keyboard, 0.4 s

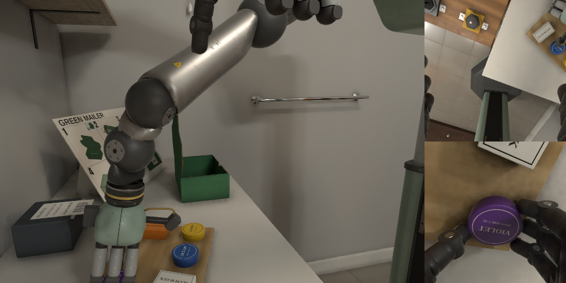R -172 326 385, -18 98 -6, 22 -1 -97, 47, tips 0 -32 145, 23 29 145, 0 32 147, -23 22 145. L 24 -52 249, 0 100 -5, -50 4 87, 126, tips 0 76 145, 23 -74 147, 0 -74 147, -23 -74 147. Base. Camera 355, 0 22 98, 100 2 0

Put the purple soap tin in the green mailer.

R> a1 r28 s1 x15 thumb 0 -2 1 index 0 1 1 middle 0 -1 0 ring 0 1 1 L> a1
